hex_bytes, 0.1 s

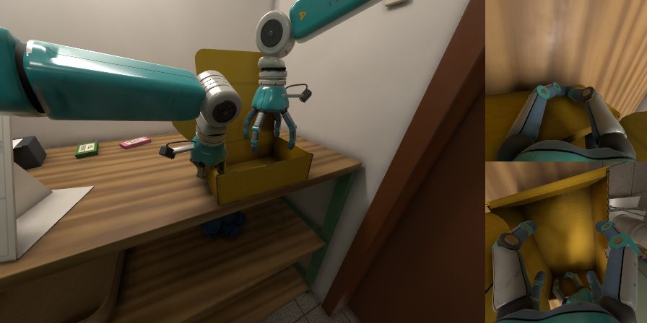R 63 145 397, -1 100 0, -56 -1 -83, 110, tips 0 -62 123, 62 0 123, 0 61 123, -62 0 123. L -99 225 369, -26 89 37, -93 -33 14, 8, tips 0 6 123, 8 0 122, 0 -15 123, -21 0 124. Base. Head -16 28. Camera 1103, 0 47 88, 100 0 0

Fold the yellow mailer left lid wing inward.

8037FB8DD80080080020C800800800800800800800800800800800800800800800800800800FFF800800800800800800800800800800800800800800800800800
